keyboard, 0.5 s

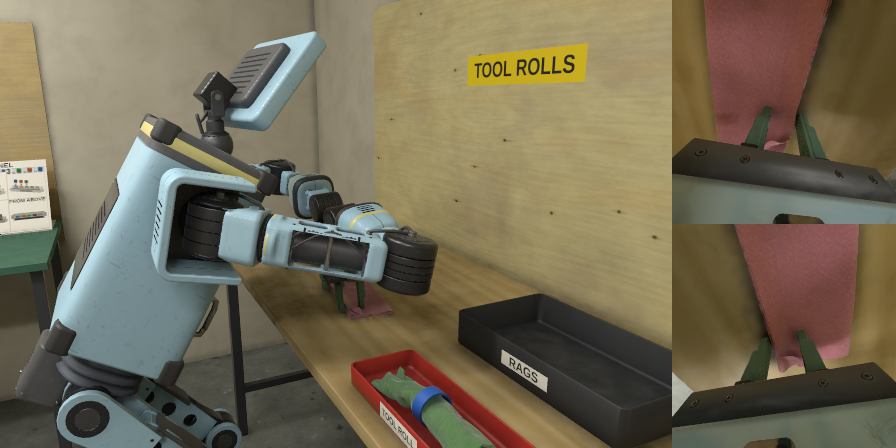R 24 487 1180, 7 100 4, 96 -8 26, 38. L -20 487 1335, 6 100 1, -97 6 -25, 35. Base. Camera 501, -1 24 97, 100 2 0

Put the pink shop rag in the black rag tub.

R> f2 x12 L> f1 l1 x8
